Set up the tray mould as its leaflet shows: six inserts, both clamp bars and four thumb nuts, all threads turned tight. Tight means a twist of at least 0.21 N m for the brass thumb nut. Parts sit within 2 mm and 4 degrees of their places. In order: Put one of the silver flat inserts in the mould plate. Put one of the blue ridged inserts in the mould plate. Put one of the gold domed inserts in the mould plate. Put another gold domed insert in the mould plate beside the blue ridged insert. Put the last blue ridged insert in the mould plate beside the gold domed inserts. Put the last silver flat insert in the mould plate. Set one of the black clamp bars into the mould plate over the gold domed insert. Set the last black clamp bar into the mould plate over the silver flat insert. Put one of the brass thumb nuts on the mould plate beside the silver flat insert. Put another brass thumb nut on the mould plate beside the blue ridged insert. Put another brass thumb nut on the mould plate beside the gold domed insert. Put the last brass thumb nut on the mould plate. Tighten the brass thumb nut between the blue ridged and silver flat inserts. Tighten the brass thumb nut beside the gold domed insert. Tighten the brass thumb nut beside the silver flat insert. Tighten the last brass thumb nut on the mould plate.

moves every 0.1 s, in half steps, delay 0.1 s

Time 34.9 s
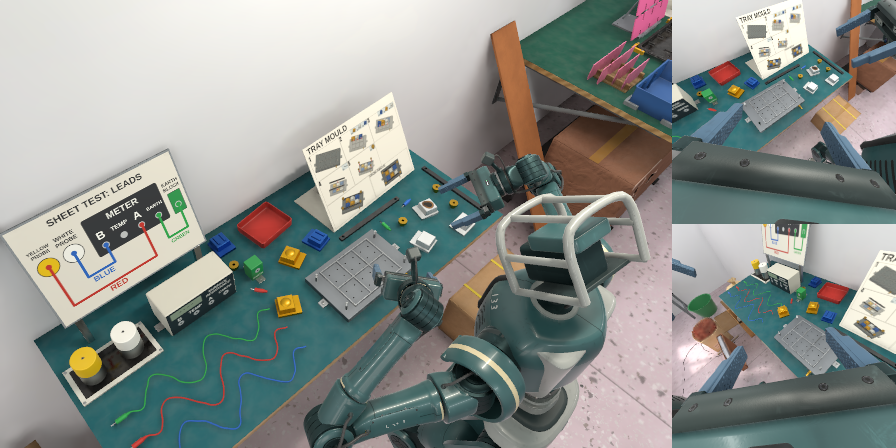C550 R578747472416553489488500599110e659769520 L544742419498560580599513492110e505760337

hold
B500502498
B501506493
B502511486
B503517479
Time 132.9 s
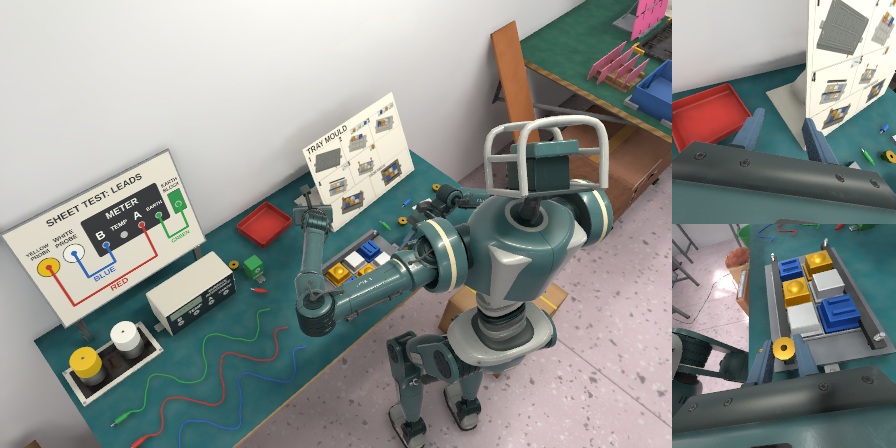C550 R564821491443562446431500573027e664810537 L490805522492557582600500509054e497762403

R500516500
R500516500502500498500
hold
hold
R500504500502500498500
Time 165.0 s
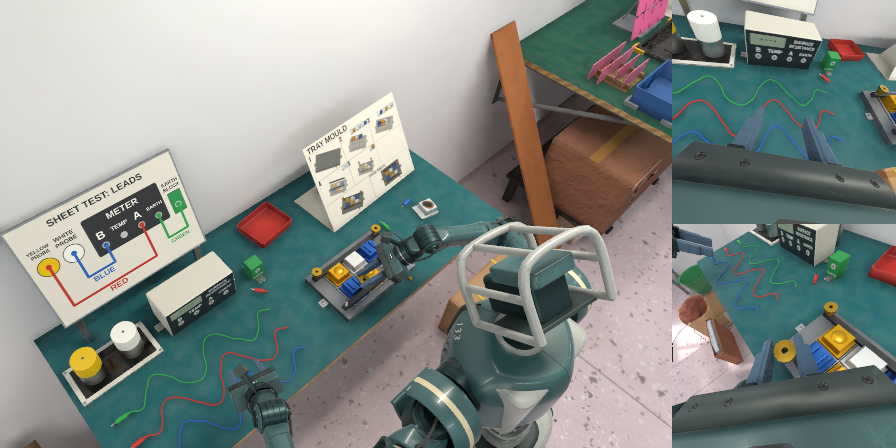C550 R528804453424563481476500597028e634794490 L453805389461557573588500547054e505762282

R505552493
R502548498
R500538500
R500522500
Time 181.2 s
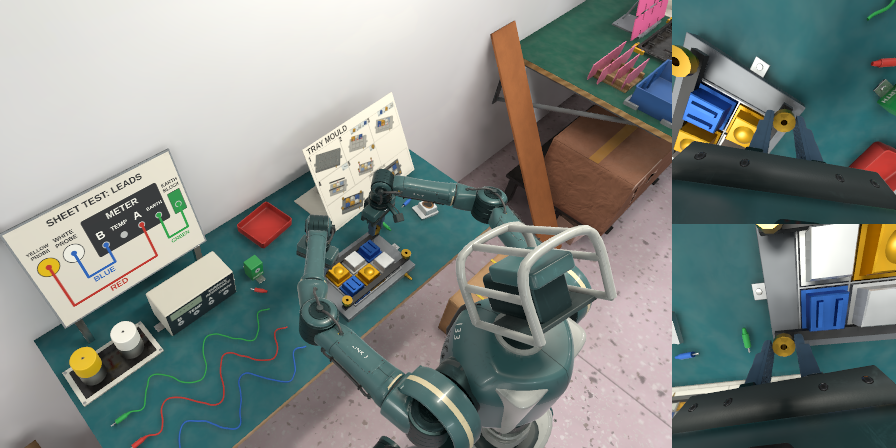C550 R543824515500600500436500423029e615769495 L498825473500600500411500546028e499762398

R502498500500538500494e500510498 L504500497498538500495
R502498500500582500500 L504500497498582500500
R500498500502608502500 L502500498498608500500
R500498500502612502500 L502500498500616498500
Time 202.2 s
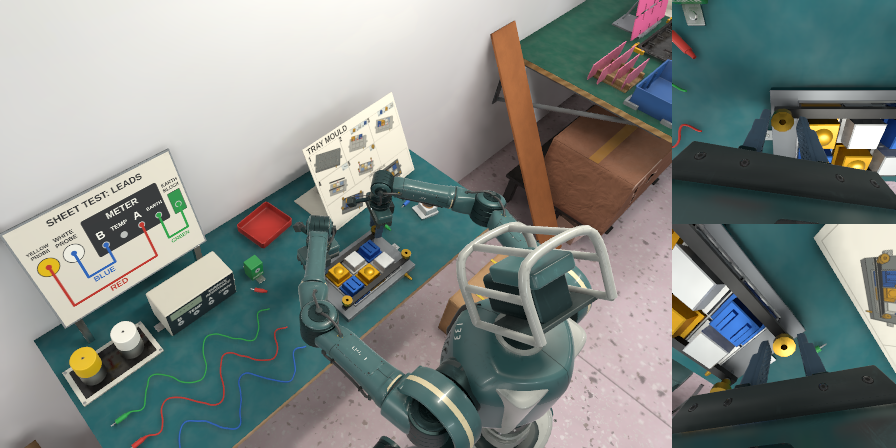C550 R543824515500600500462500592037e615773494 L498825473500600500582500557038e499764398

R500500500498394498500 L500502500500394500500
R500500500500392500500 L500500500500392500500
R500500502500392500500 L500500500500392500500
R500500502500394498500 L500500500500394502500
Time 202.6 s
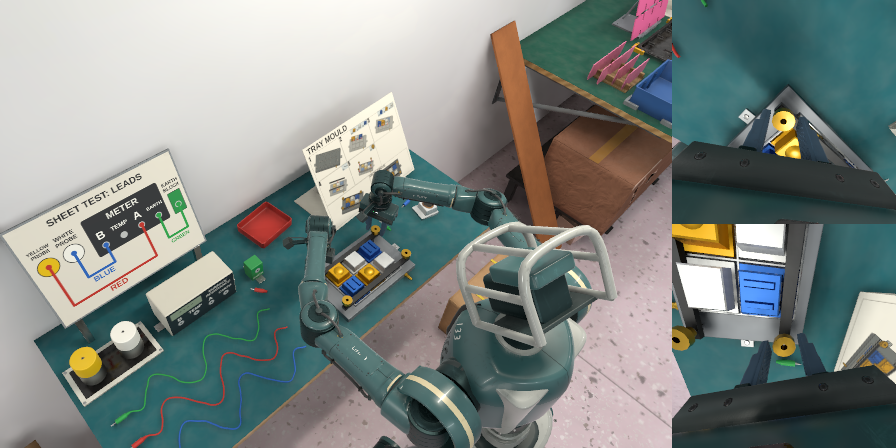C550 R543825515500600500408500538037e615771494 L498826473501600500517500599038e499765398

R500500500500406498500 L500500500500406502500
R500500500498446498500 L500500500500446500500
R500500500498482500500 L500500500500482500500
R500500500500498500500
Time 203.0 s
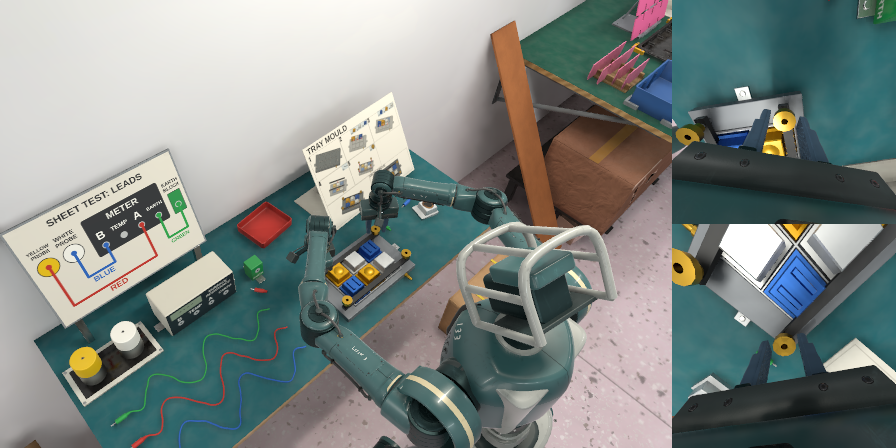C550 R543824515500600500401500486037e615770494 L498826473500600500465500594038e499765398

L500500500500500500500
R500500500500500500463 L500500500500500500463
R500500498500500500500
hold
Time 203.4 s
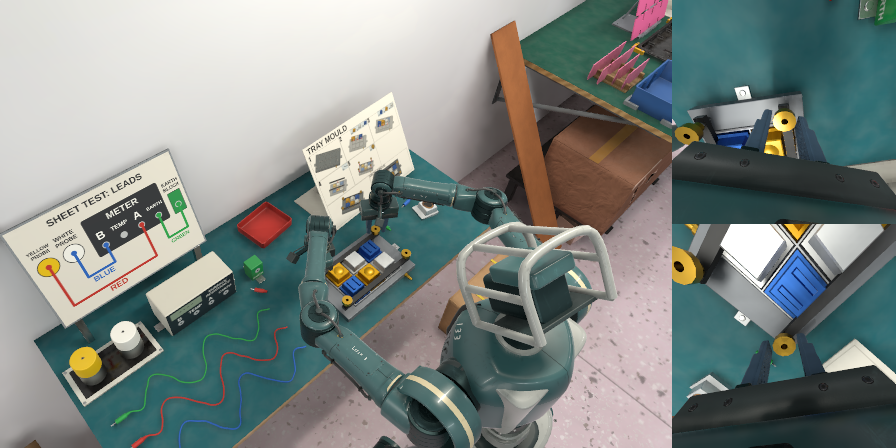C550 R543824515500600500401500485031e615770494 L498826473500600500464500593030e499765398

R500500500
R500500500500512500500 L500500498500512500500
R500500500500550500500 L500500498500550498500
R500500500500584500500 L500500500500584498500
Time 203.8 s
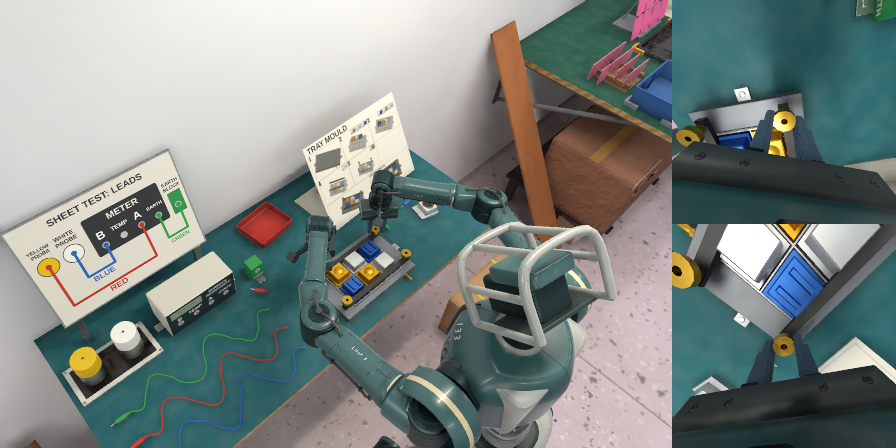C550 R543824515500600500400500493027e615770494 L498826473500600500471500596027e499765398

R500500500500598502500 L500500500500598500500
R500500500502600502500 L500500500500600500500
R500500500502602502500 L500500500500602500500
R500500500502602502500 L500500502500602500500
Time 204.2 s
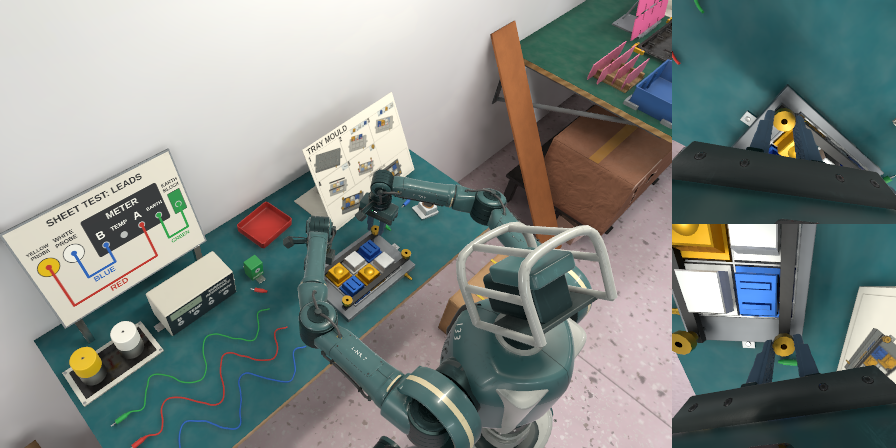C550 R543824515501600500420501560027e615771494 L498826472500600500541500591027e499765397

R500500500503602504500e502512500 L500500502498602500500
R498500500503600504500 L500500502498602500500
R498500500503600504500 L501500504500602500500
R498500500502602502500 L503500504500602500500
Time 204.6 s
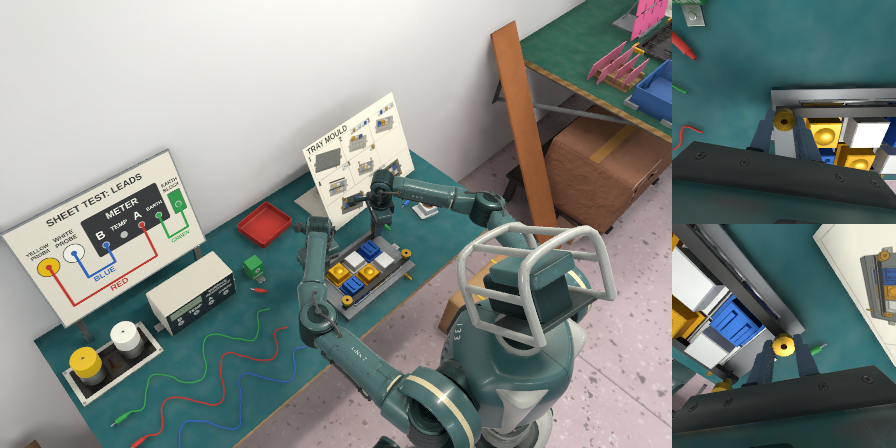C550 R543825515500600499481501598027e615773494 L498826472500600500592500539027e499764397

R498500500504602501500 L503500504500602500500
R498500500504600501500 L503500506500602500500
R498500500504600501500 L505500505500602500500
R498500500504602501500 L505500505500602500500
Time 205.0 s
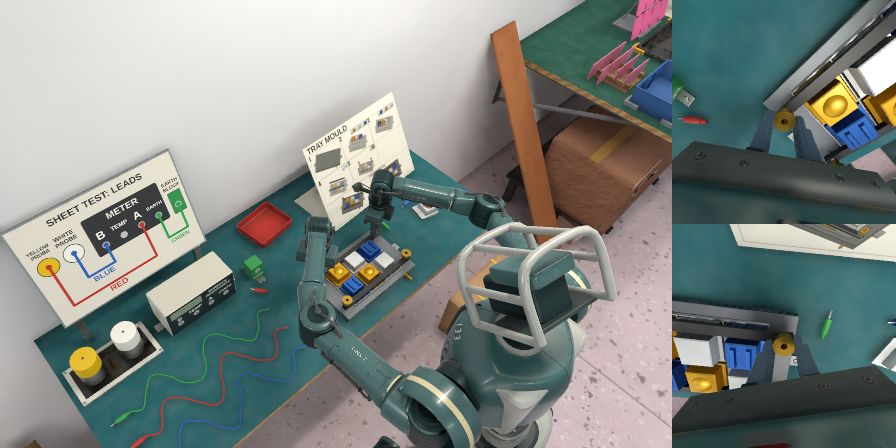C550 R543825515500600499553501585027e614774493 L498826472500600500594500467027e498764397

R498500500504602501500 L507500505500602500500
R498500500502598502500 L507500503500600500500
R498500500502590502500 L507500503500592498500
R498500500502580502500 L509500503498580498500
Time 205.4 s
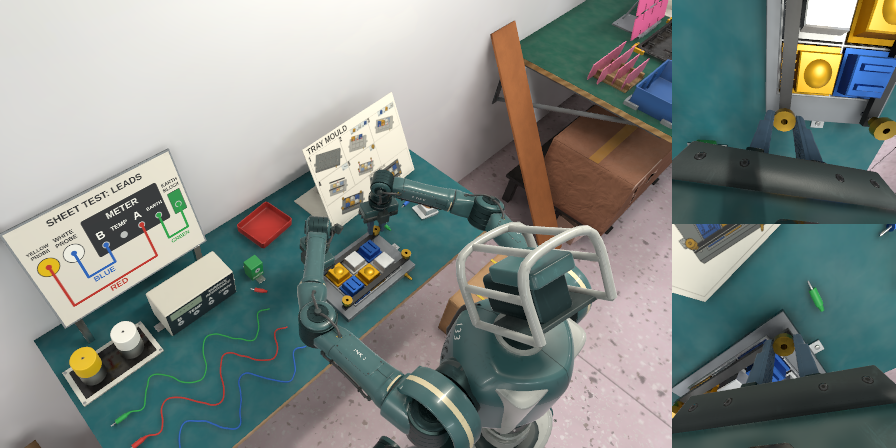C550 R543825515500600499596500528027e614776493 L497826472500600500549500413027e498764397

R498500500502564502500 L509500503498564498500
R498500500502546502500 L509500503500548498500
R498500500502530502500 L508500501500532498500
R498500500502518502500 L508500501500518498500
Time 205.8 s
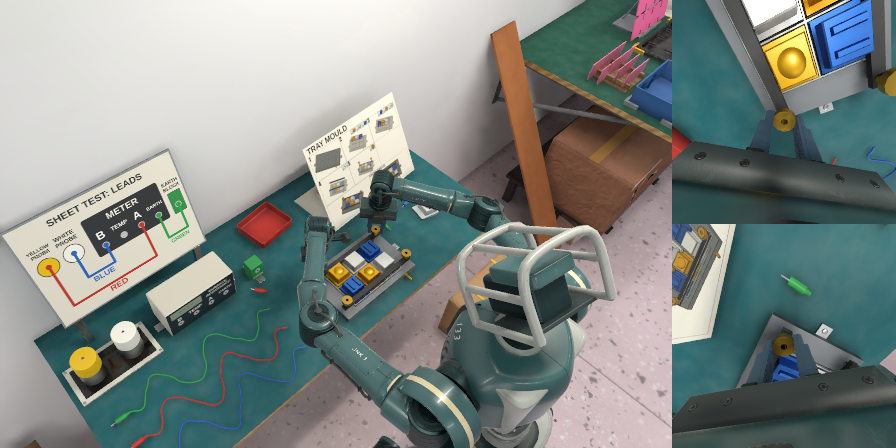C550 R543825515500600500599500487027e614777493 L497826473500600500509500400027e499764397

hold
hold
R498500500500512502500 L508500501498522498500
R498500500500520502500 L508500501498542498500
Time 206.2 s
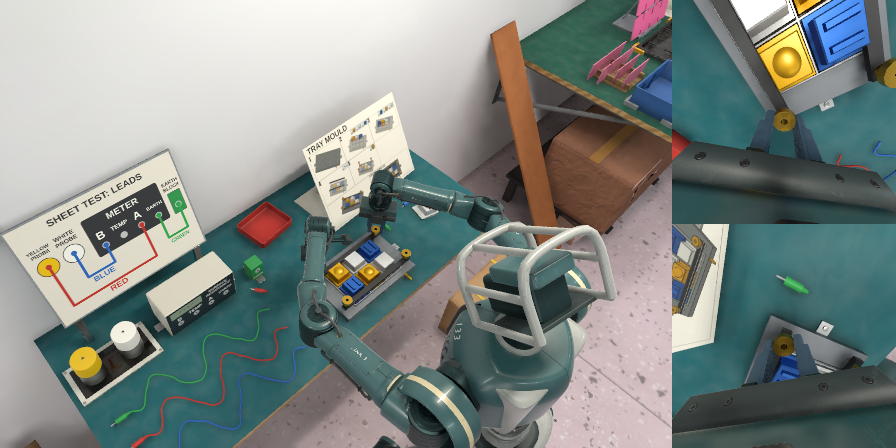C550 R543825515500600500598500481027e614777493 L497826473500600500502500400027e499764397

R498500500500522502500 L508500501498548498500
R498500500500520502500 L508500501498542498500
R498500500500518502500 L508500499498536498500
R498500500500516502500 L508500499498530498500
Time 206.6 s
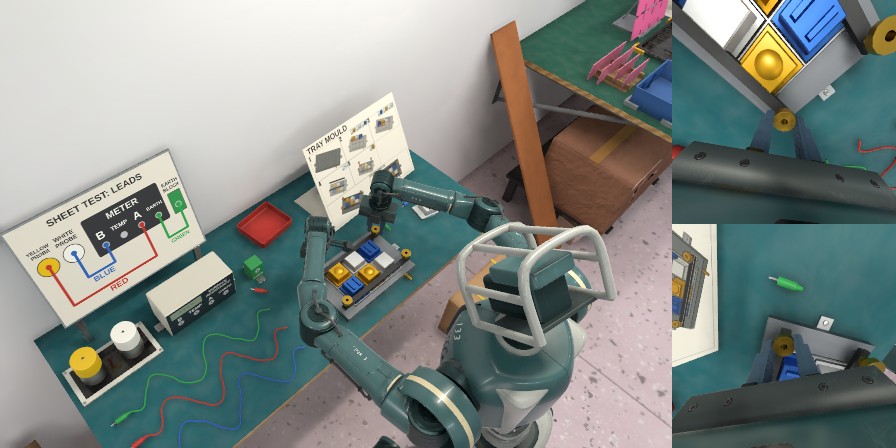C550 R543825515500600500595500468027e614777493 L497826473500600501472500404027e499764397

R498500500500512500500 L508500499498522498500
R500500500502510500500 L508500499498516498500
L508500499498510498500
hold
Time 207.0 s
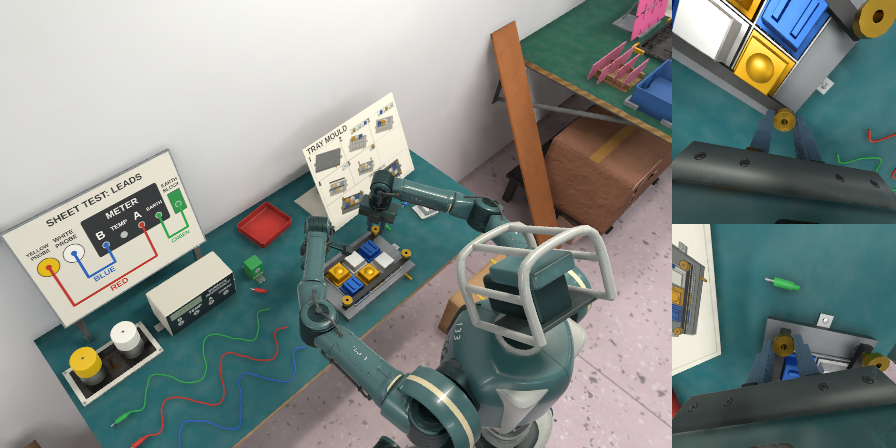C550 R543825515501600500592500462027e614778492 L497826473500600501459500409027e499764397

hold
L508500499498512500500
L508500499498518500500
L508500499498518498500
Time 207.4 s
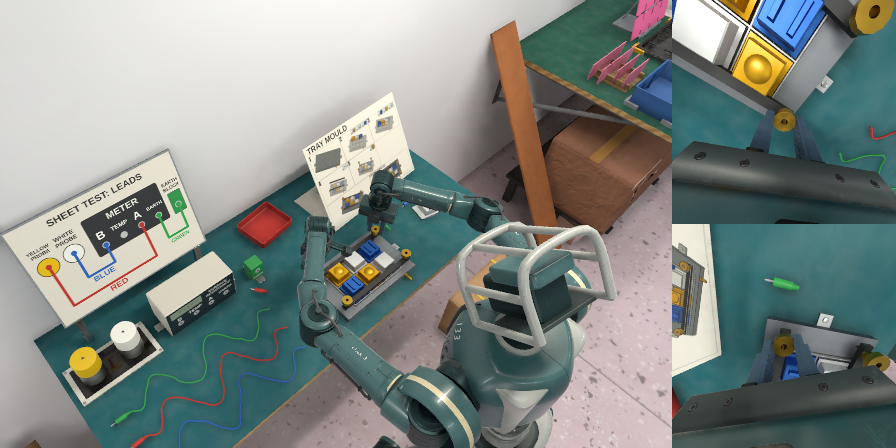C550 R543825515501600500592500461027e614778493 L497826473500600501454500411027e499764397

L508500499498514498500
hold
hold
L500500500500500500500
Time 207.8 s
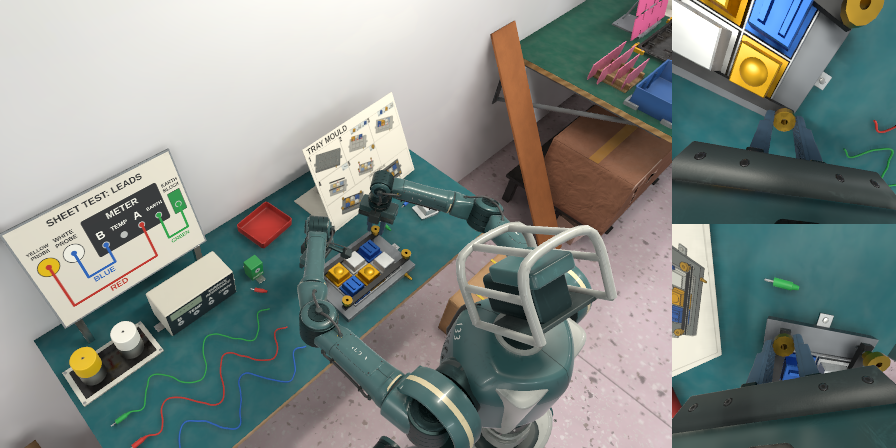C550 R543825515501600501592500461027e614778493 L497826473500600500448500414027e499764397

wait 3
R500500500498502500514 L500500500500500500514
hold
R500500500500502500500
hold
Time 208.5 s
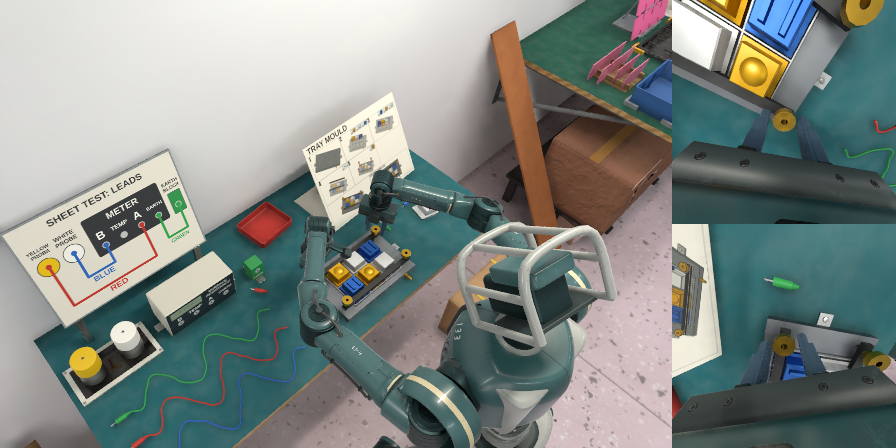C550 R543825515500600500592500460041e614778492 L497826473500600501448500414041e499764397

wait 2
R500500500 L500498500
R500484500 L504484499500502500500
R500462500 L508464497498504498500
R507450493500490502500 L518452485
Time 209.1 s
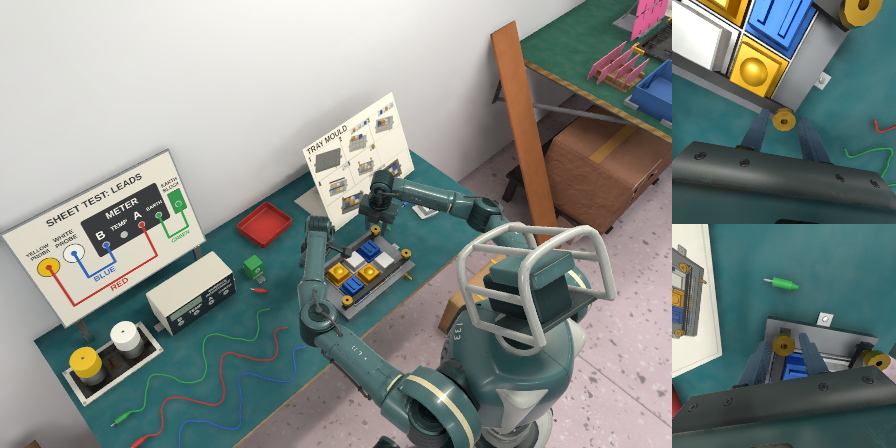C550 R543824515501600500592500460041e614777493 L497825473500600500448500415041e499763397

R515454483500478500500 L529452468
R524470473498468500500 L547466447
R527486469498464500500 L563486430
R529496468498462500500 L569500421
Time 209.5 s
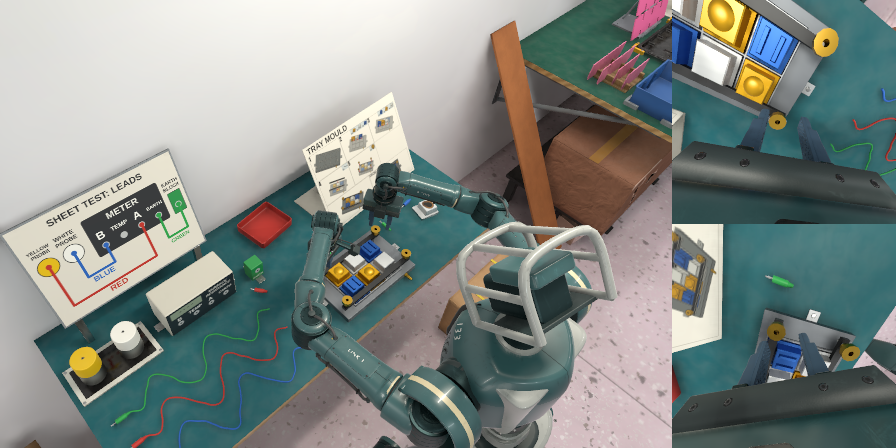C550 R546815512500600500596500473041e618774494 L504815467500600500447500415041e493759392

R527498469500460500500 L569506421
R527500469500460498500 L557508435
R529502466498460498500 L542508452
R529502468498462500500 L522506474
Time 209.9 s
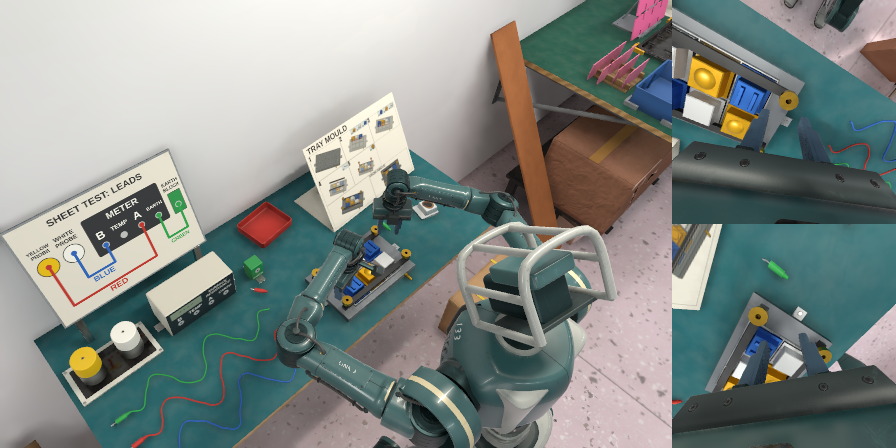C550 R552814505499600501600501502041e625775496 L517816451499600500447500415041e487759382

R529502468498462500500 L508502490498500498500
R527504469498462500500
R527506469500460498500
R529504468500460498500
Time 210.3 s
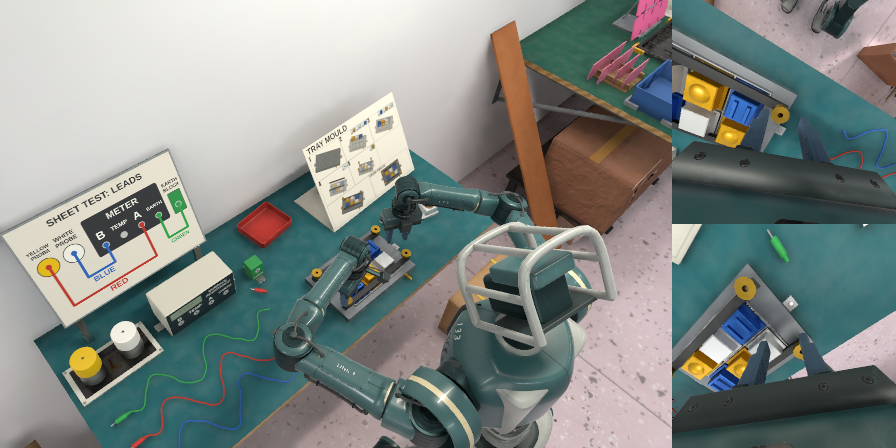C550 R558814498499600500595501530041e632776496 L520816448500600500447500415041e486759381

R527504469498462500500
R524504473498470500500
R517504481500478500500
R508502490500488500500
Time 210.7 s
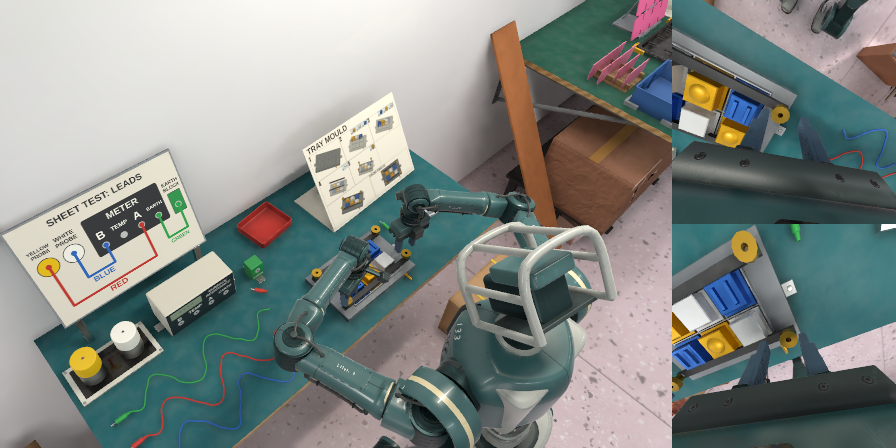C550 R563815492499600500584501555041e637776496 L520816448500600499447500415041e486759381

hold
R500500500
hold
R500500500500496500497 L500500500500496500497
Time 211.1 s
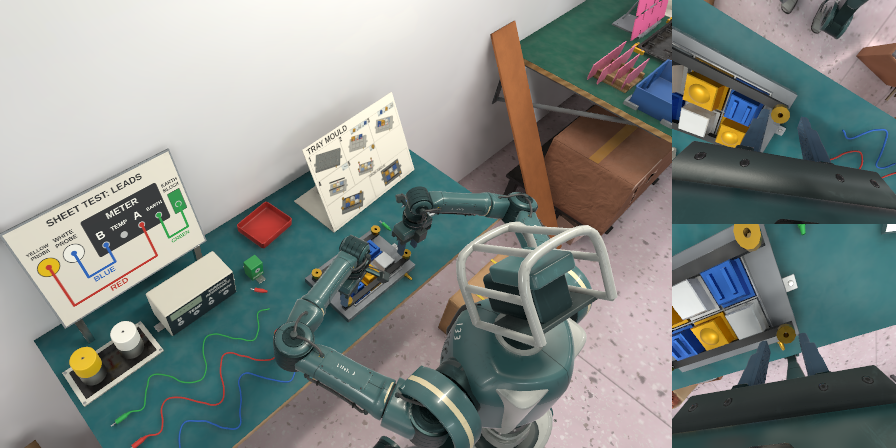C550 R565816491499600500581501559041e638776496 L520816448500600499447500415041e486759381

R500500500500468500500 L500502502500464500500
R500502502500432498500 L498502502500424500500
R502502502498412498500 L499502504500400500500
R502504502498406500500 L497504505500394500500
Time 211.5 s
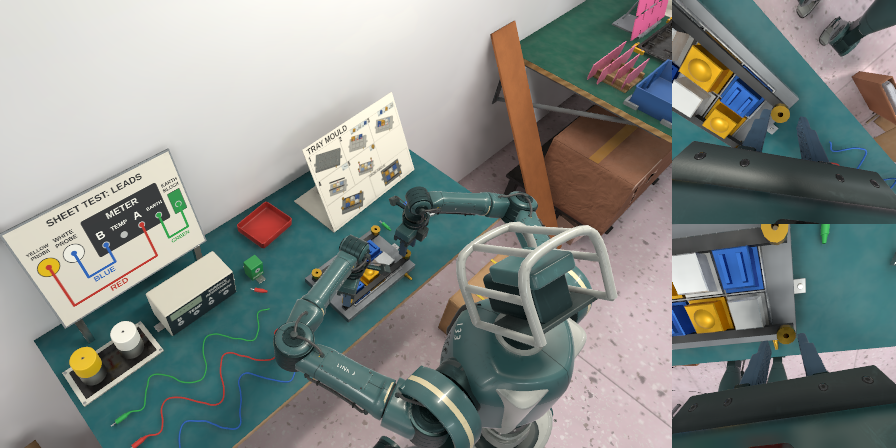C550 R565816491500600500557500582038e638776497 L520816448500600499481500402038e486759381

R502506502500406500500 L499506504500392500500
R502506502500406500500 L498508502500392502500
R500508502500406500500 L498508502500394502500
R500508502500406500500 L499508504500394502500
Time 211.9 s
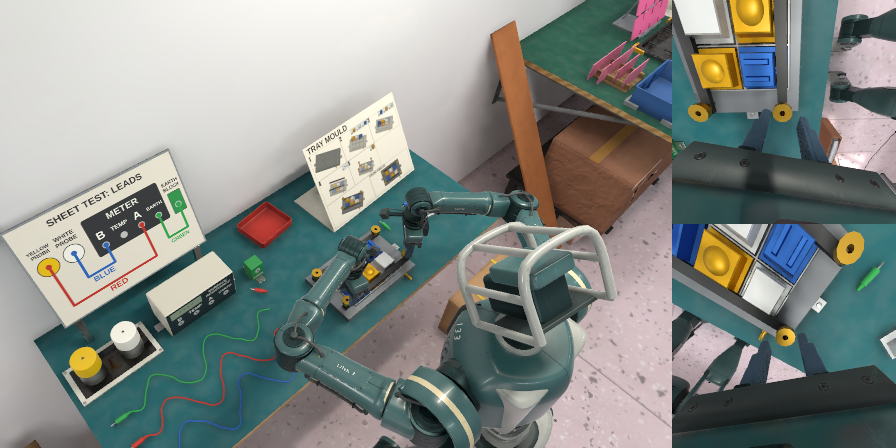C550 R565817491500600500492500600038e639775497 L519818449500600500556500417038e486761381

R500508502500406500500 L499508504500392500500
R502510502498406500500 L498510502500392500500
R502510500498406500500 L498510500500394500500e500500500
R500510500500406500500 L500510500500394502500
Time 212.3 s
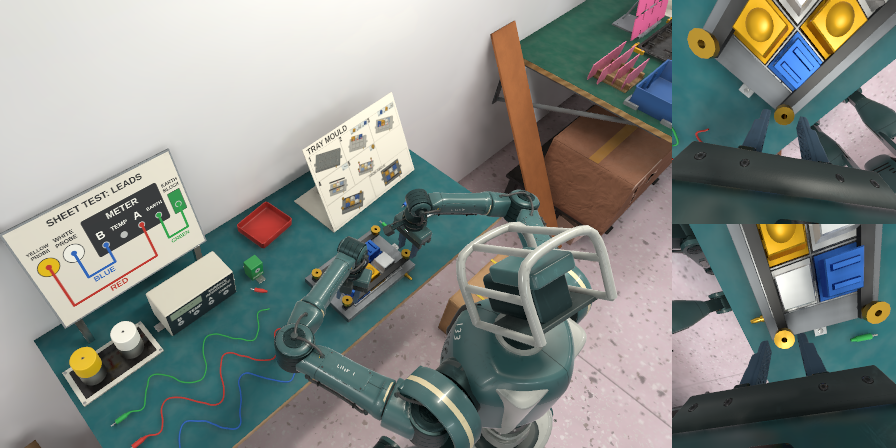C550 R565819491500600500431500572038e639774497 L519820450501600500598499481038e486762381

R500510500500406500500 L500510500500392502500
R500510500498406498500 L502512500500392500500
R500510500498406500500 L500510500500392500500
R500510500500406500500 L500508500500394500500
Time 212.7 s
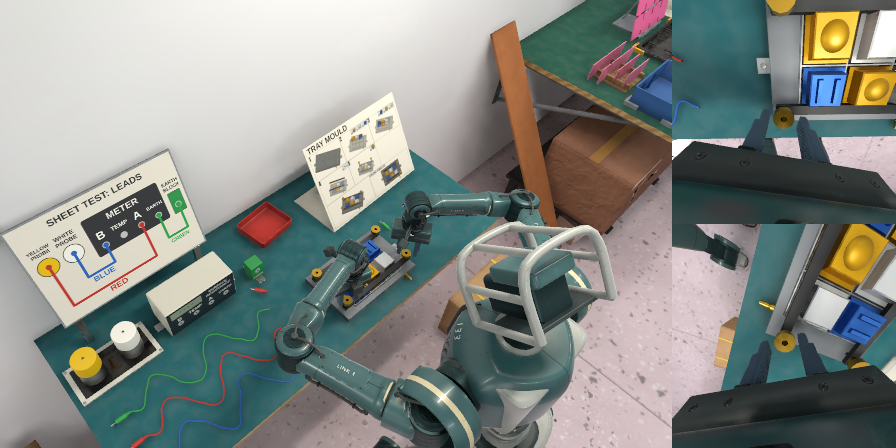C550 R565821491501600499401501511038e639774497 L519822450500600500583500556038e486763381

R502508500500406500500 L500508500500394500500
R500506500498404500500 L500508500500394500500
R500506500498406500500 L500506500500392500500
R500506500500406500500 L500504500500392500500
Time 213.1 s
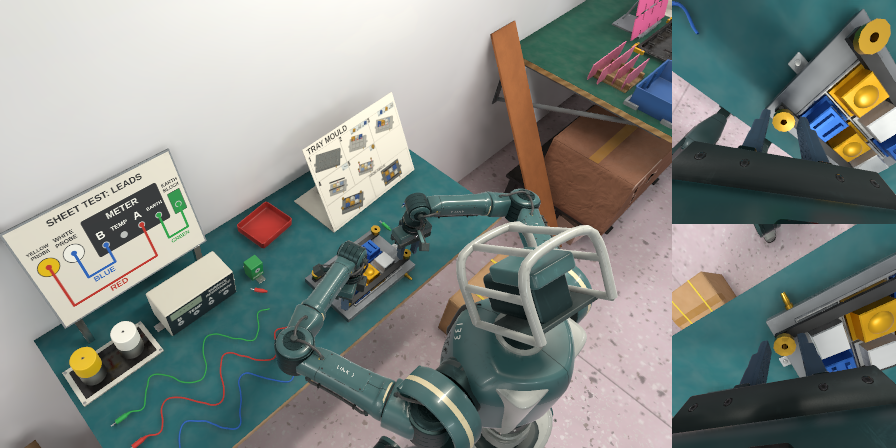C550 R565823491500600499417500445038e640773497 L519824450500600500519500598038e487765381

R500504500500406500500 L500504500500394500500
R500502502500408500500 L500502500498396500500
R500502502500438500500 L500502500498428500500
R500500500500474500500 L500500500500470500500
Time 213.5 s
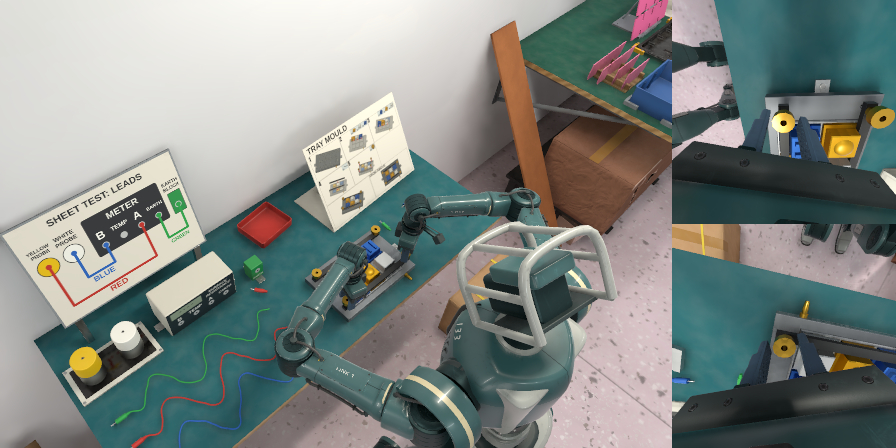C550 R565824492500600500468500405038e640772497 L519824450501600500447500585038e487767381

hold
L500500500
R500500500500500500486 L500500500500500500486
hold
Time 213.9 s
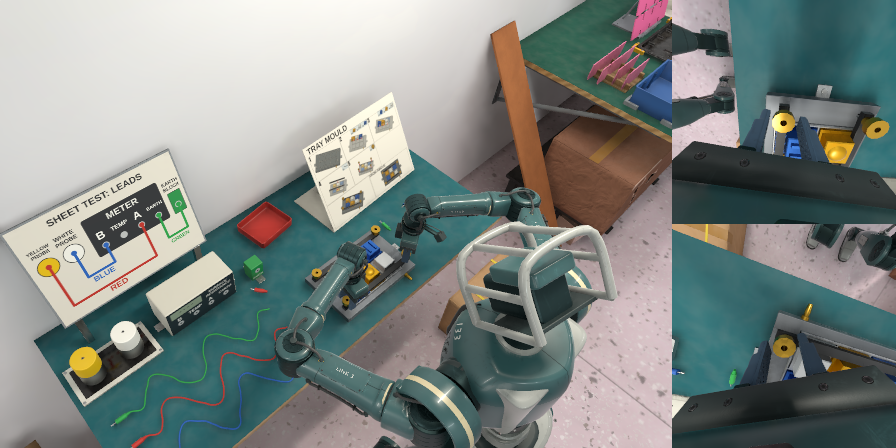C550 R565823491500600500473500404038e640772497 L519824450501600500442500581038e487767381

hold
hold
R500500500500504500500 L500500500500504500500
R500502500500538500494 L500500500500538500494
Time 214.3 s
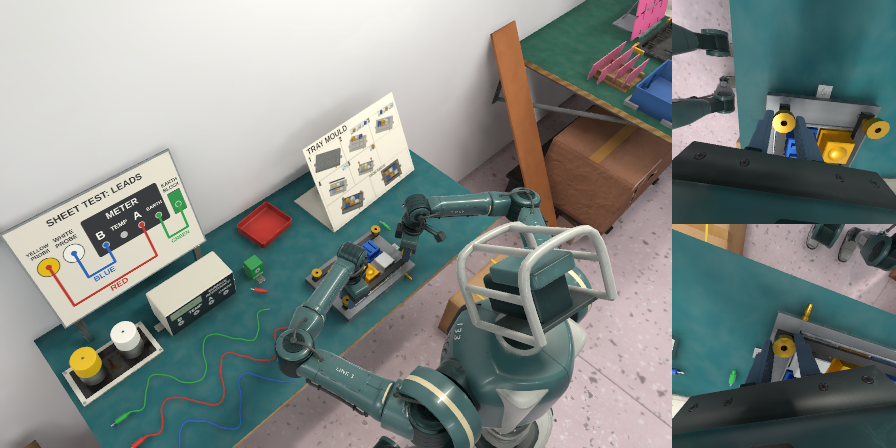C550 R565823491500600500473500404029e640772497 L519824449501600500442500581030e487767381

R500502500500582500500 L500500500500582500500
R500502500500608500500 L500500500500608500500e501488504
R500502500500614500500 L500500500500614500500
R500502502502614500500 L500500500500614500500
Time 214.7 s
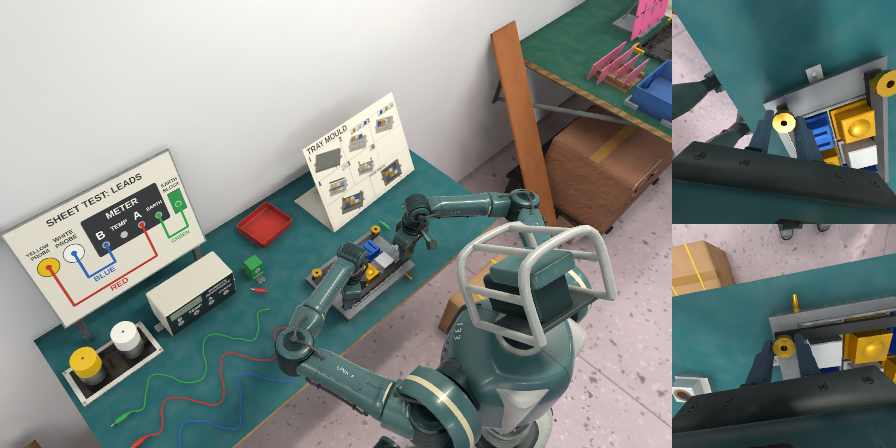C550 R565823491500600499424500435029e640773497 L519824449500600500498500600029e487766381

R500502502502614500500 L500500500500614500500
R502500502502614500500 L500500500500614500500
R502500502502614500500 L500500500500616500500
R502500502502614498500e500502500 L500500500500614500500
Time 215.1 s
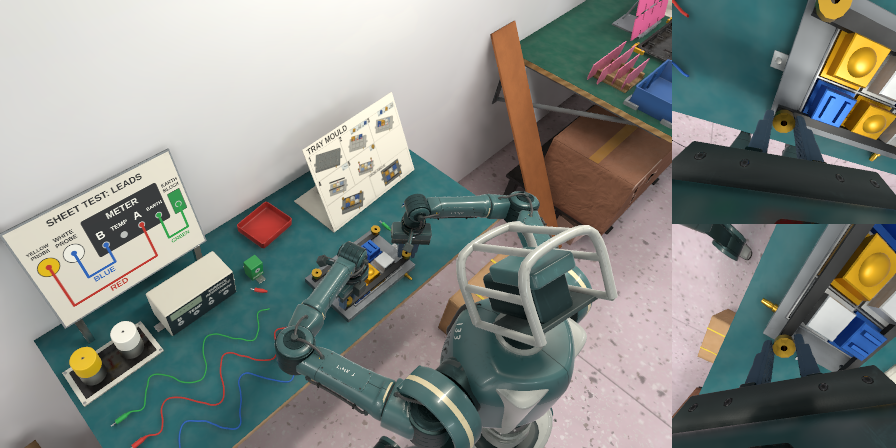C550 R565824491500600499401500513029e640775497 L519824449500600500573500569029e487765382

R502500502502616498500 L500500500500614498500
R502500502502616500500 L500500500500614498500
R502500502502616500500 L500500500500616498500
R504500499502614500500 L500500500502614500500
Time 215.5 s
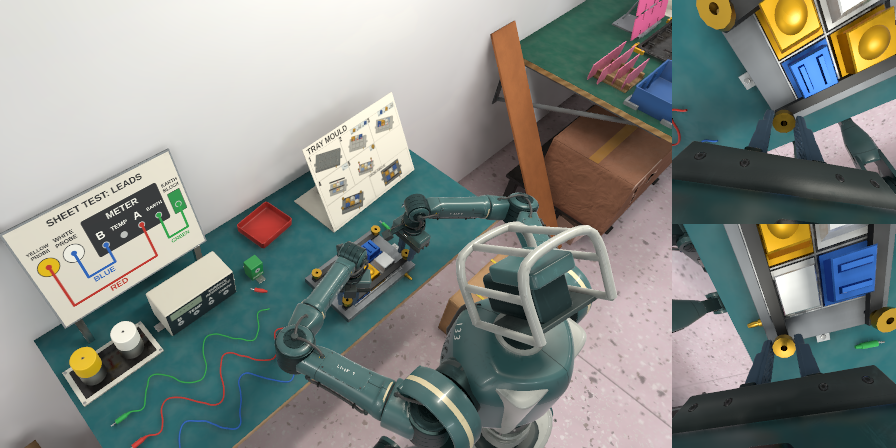C550 R565824491500600500444500583029e639776496 L519824450500600500600500492029e487764382

R504500499502614498500 L500500500502614500500
R504500499502614498500 L500500500500614498500
R504500499500614498500 L500500500500614500500
R504500497500614500500 L500500500500614500500
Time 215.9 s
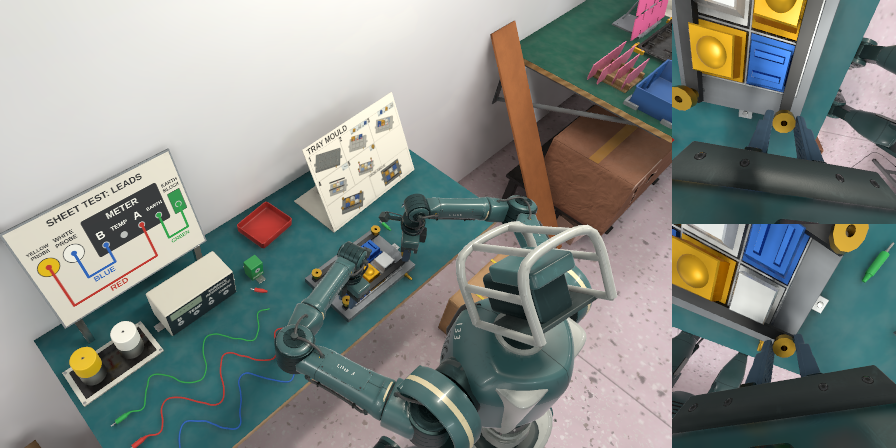C550 R565824492500600500524500597029e639779496 L519824450500600500561500421029e487764382

R504500497502614500500 L500500500500616500500
R504500497502614498500 L500500500500616500500
R504500497500614498500 L500500500500614500500e500490502
R502500498500614498500e498506498 L500500500500614500500
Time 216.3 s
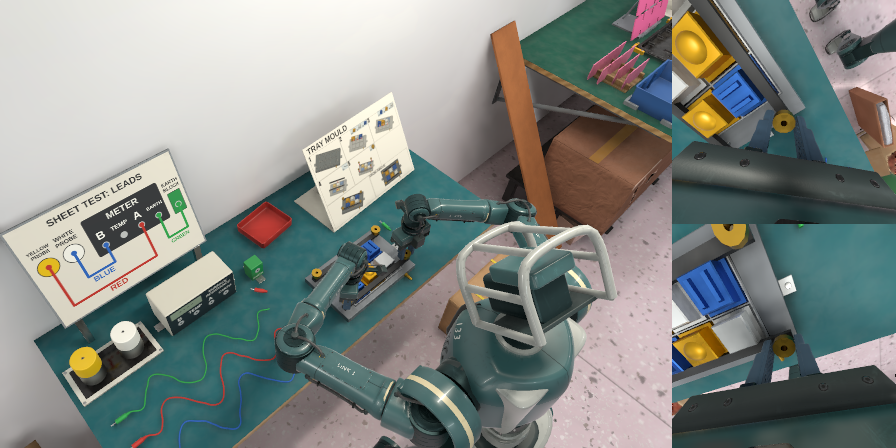C550 R565824492500600500588500547029e639781495 L519825450500600500481500402029e487763382

R501500496500614498500 L500500500500614498500
R501500496500614500500 L500500500500614498500
R501500496500614500500 L500500500500616500500
R501500496500614498500 L500500500502616500500
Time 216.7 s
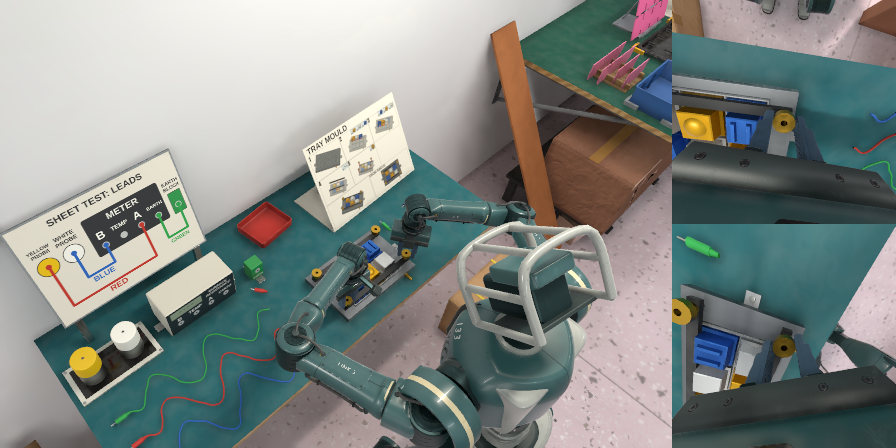C550 R565824492500600500594500466029e639783494 L519825450500600500415500448029e487762382

R499500496500612500500 L500500500500612500500
R499500496500576500500 L500500500500576500500
R499500496500532500500 L500500500500532500500
hold
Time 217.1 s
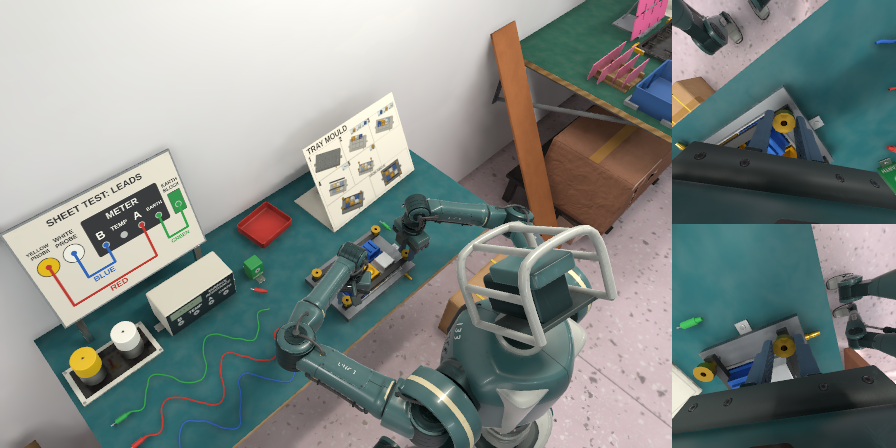C550 R565824492500600500554500416029e638786493 L519825450500600500401500510029e487761382

hold
R499500496500498500510 L500500500500500500510
R499500496500498500508 L500500500500500500508
hold
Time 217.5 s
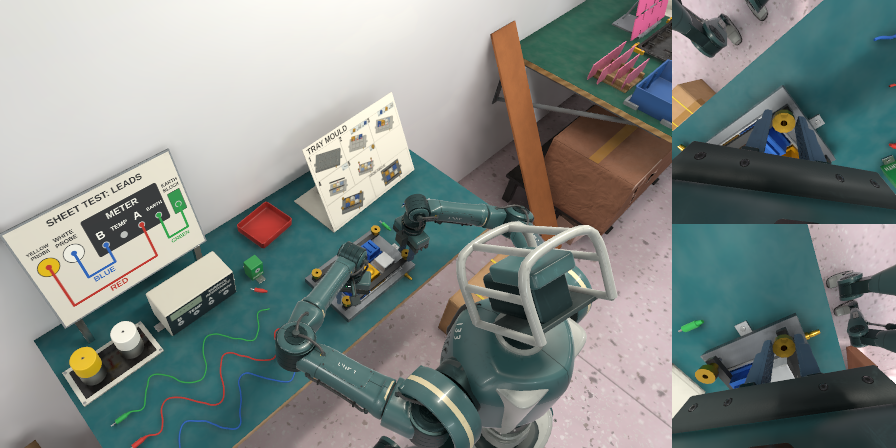C550 R565824492500600500553500415034e638786493 L519825450500600500401500511038e487761382

hold
R500500500500496500500 L500500500500498500500
R500500500498462500500 L500500500500462500500
R500500500498420500500 L500500500500418500500
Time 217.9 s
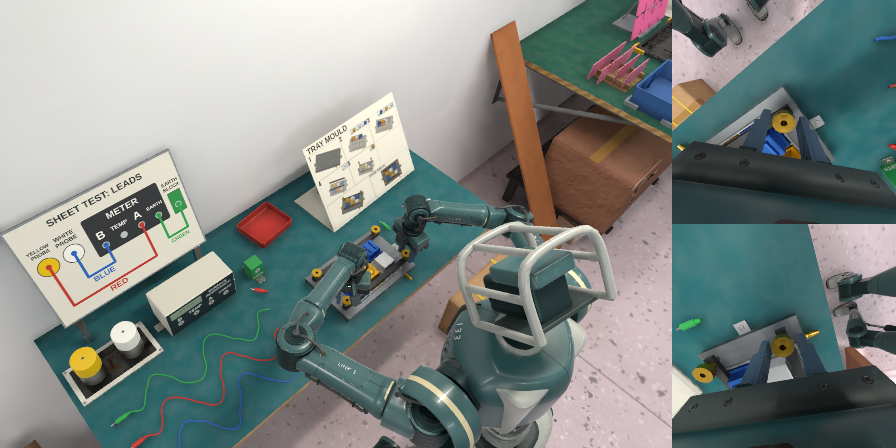C550 R565824491500600500557500418037e638786493 L519825450500600500400500508037e487761382

R500500502500394500500 L500500500500392500500
R500500502500388500500 L500500500500386500500
R500498500498386500500 L500500500500386500500
R500500500498386500500 L500500500500386500500
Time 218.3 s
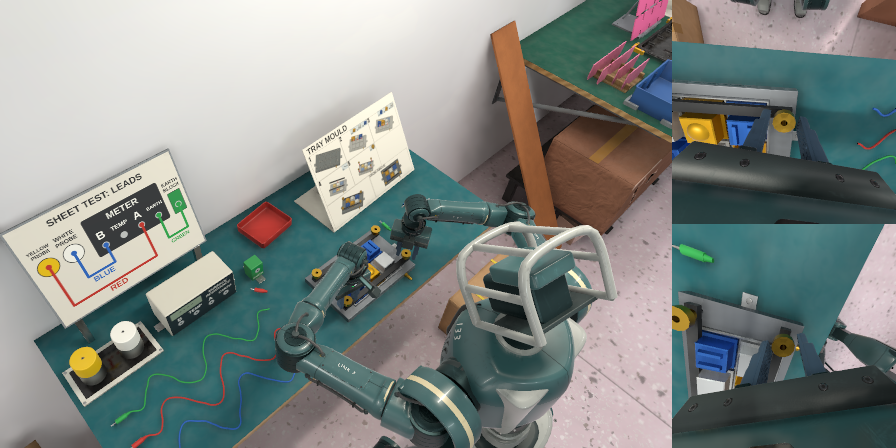C550 R565824491500600500598500480037e639783494 L519825450500600500423500436037e487762382

R500500500500388500500 L500500500500386500500e500494502
R500500500500388500500 L500500500500386500500
R500500500498386500500 L500500500500386500500
R500500500498386500500 L500500500500386500500
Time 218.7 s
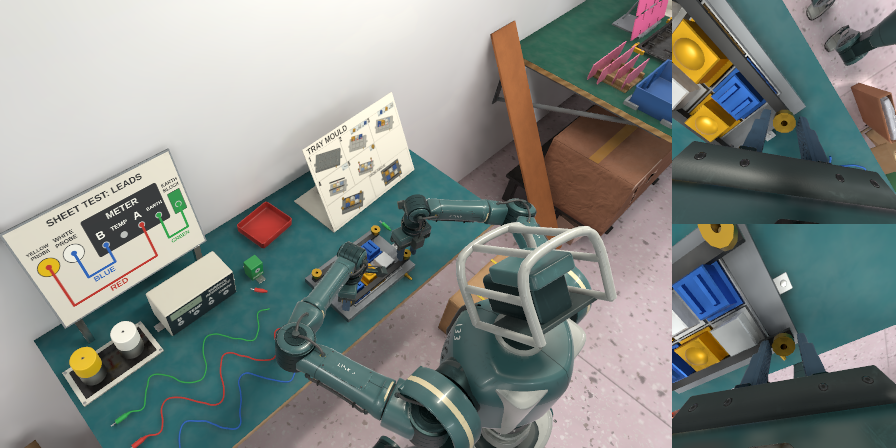C550 R565824491500600500581500558037e639781495 L519825450501600500496500400037e486762382

R500500500498388500500 L500500500500386500500
R500500500500388500500 L500500500500386502500
R500500502500388500500 L500500500498386500500
R500500500498386500500 L500500500500386500500
